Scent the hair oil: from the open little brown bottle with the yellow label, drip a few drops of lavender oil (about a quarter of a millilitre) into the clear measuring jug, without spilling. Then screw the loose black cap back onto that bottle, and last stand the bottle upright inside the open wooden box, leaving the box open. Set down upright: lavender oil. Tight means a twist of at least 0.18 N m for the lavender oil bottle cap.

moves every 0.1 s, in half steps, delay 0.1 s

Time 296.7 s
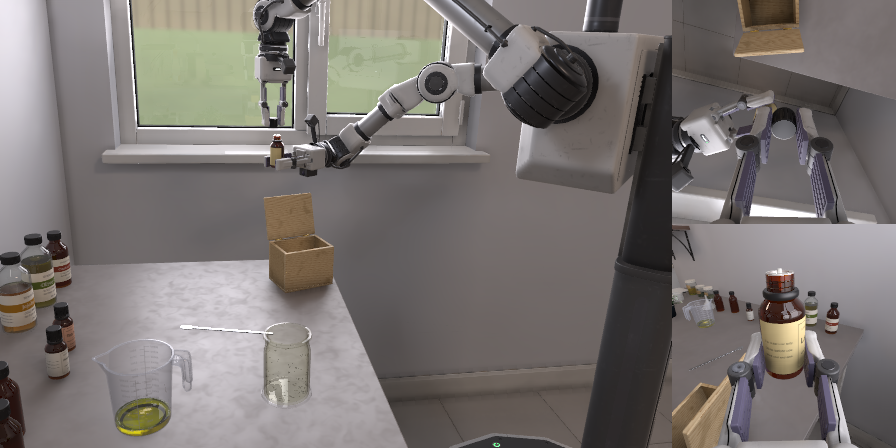C518 R461575597430500429429500570031e560525618 L461547586500600499409500458022e520463541

L508516553503478499500
L508510536502484501500
L505504518
hold
hold
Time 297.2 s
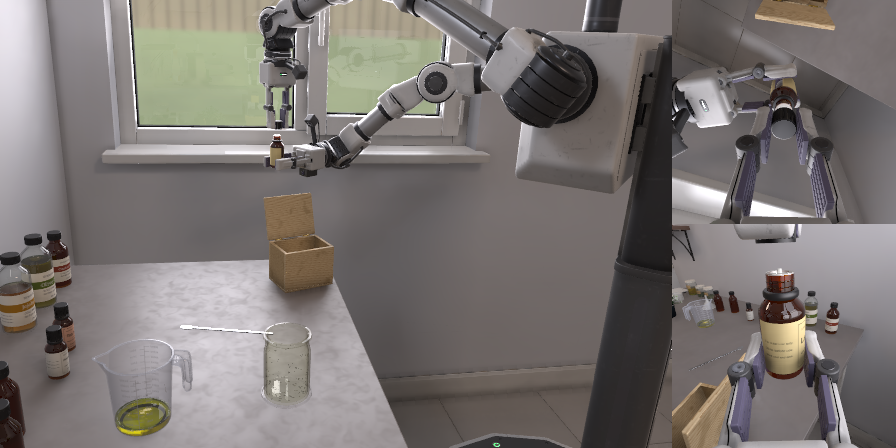C518 R461575597430500429429500570031e560525618 L463550598500600500418500443022e520471548

L504498498
hold
L504504498
L504516498
L502522497
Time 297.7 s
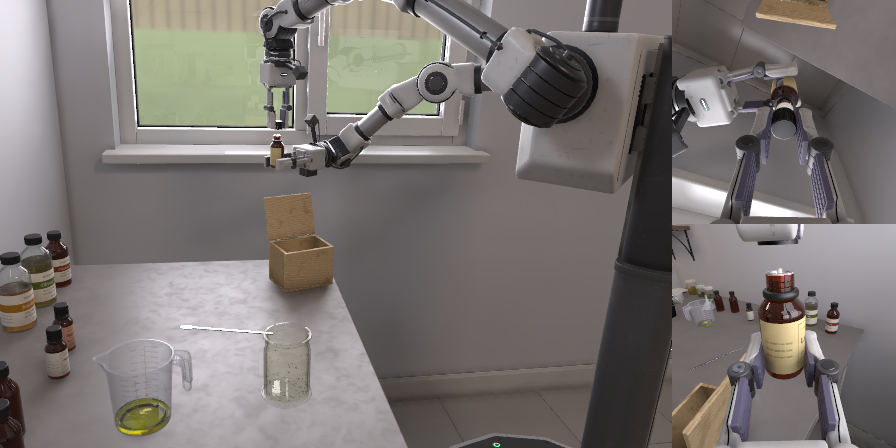C518 R461575597430500429429500570031e560525618 L463550598500600500418500443022e520472548

L501518498
L502510501
L502504501500500500500
hold
L502498497
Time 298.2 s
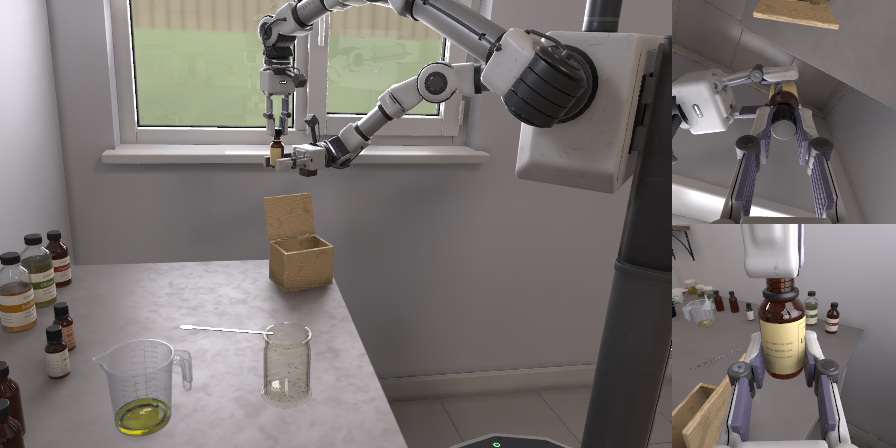C518 R461575597430500429429500570031e560525618 L462555598500600500418500443022e519474549

L503498495
L504498493
L508498495
L508498498
L509498501
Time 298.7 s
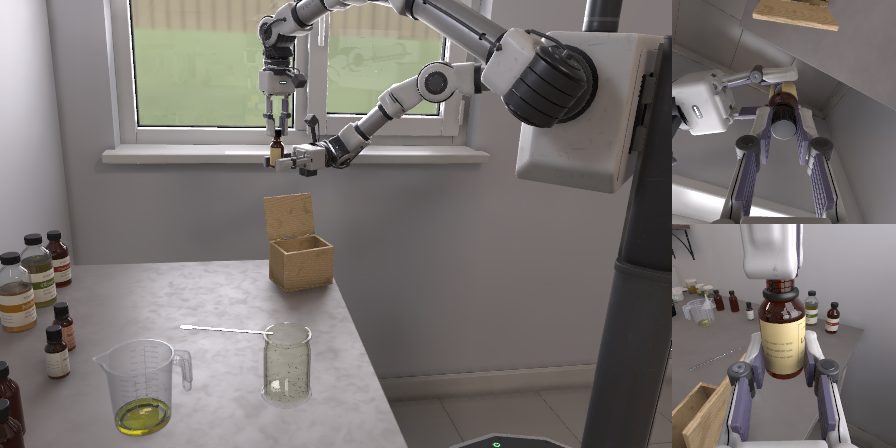C518 R461575597430501429429499570031e560525618 L462555598500600501418500443022e519473548

L505498503
hold
L501500503
hold
L502500497
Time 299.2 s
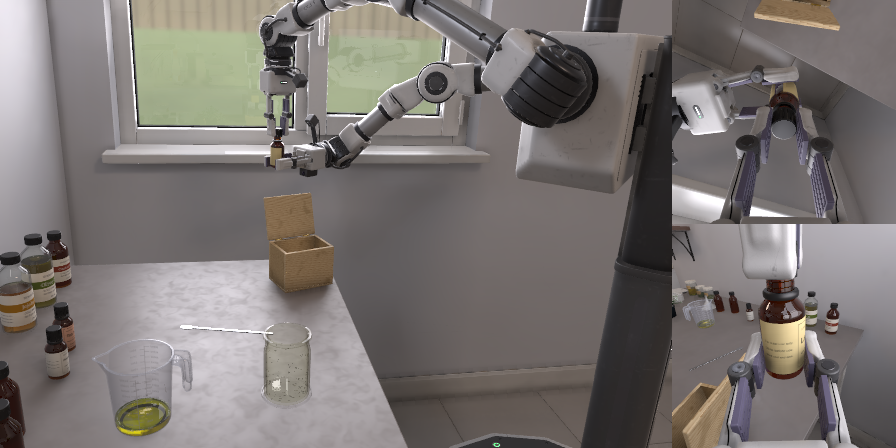C518 R461575597430500429429500570031e560525618 L463555598500600500418500443022e520474549

L503502495
L505508496
L504508498
hold
hold
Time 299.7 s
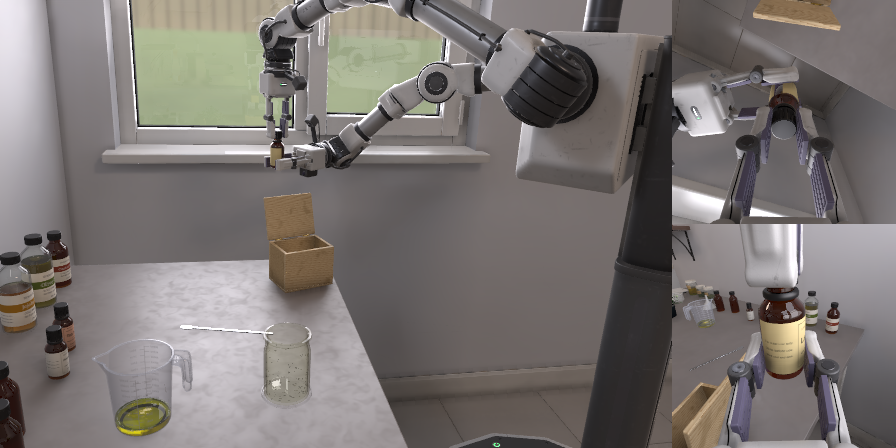C518 R461575597430500429429500570031e560525618 L462556598500600501418500443022e519474549

hold
L504502498500528500500
L504502498500558500500
L504502498499588502500
L504502498499608502500
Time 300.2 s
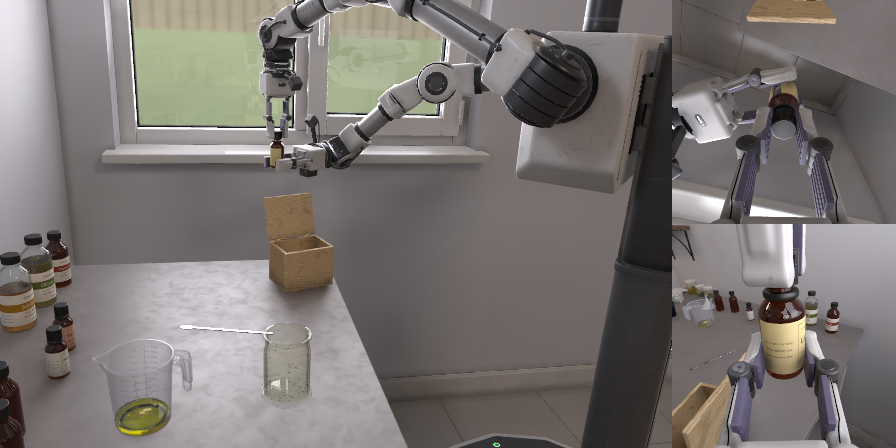C518 R461575597430500429429500570031e560525618 L462556598500600501409501458022e519474549

L506502499499622502500
L506502499499624502500
L504502498499624502500
L504502498500624500500
L504502498498624499500
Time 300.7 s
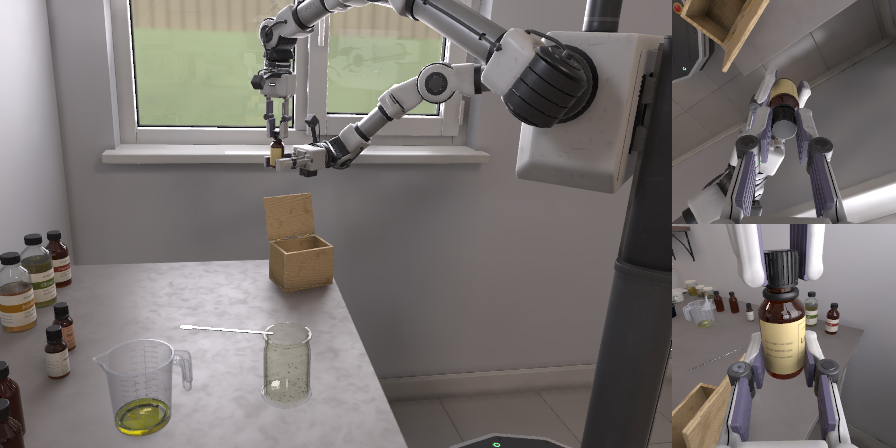C518 R461575597430500429429500570031e560525618 L462556598500600501414499551022e520473549

L504502498499624502500
L506502499499624502500
L506500499499624502500
L506500499499624502500
L504502498499624502500
